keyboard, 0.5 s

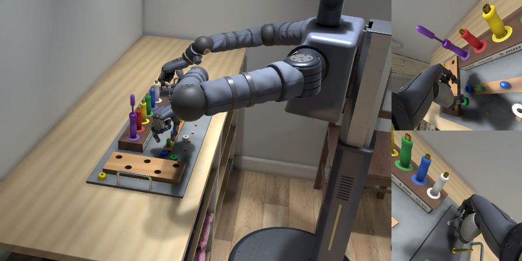R -70 790 1716, -13 99 0, -99 -13 -1, 0, tips 17 35 107, 19 56 108, 6 44 74, -10 40 66, -21 39 59. L -61 779 1303, 6 97 -25, 97 0 23, 19, tips 15 -23 124, 16 -71 125, 7 -44 66, -10 -42 58, -22 -41 53. Base. Camera 854, 2 50 87, 100 -5 0

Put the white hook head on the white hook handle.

R> x1 thumb 0 1 -1 index 1 -3 -1 middle 0 0 -1 L> a7 r9 s6 i10 q4 j3 z2 thumb 0 1 0 index 0 -1 0 middle -1 1 5 ring 0 0 5 little 0 0 4
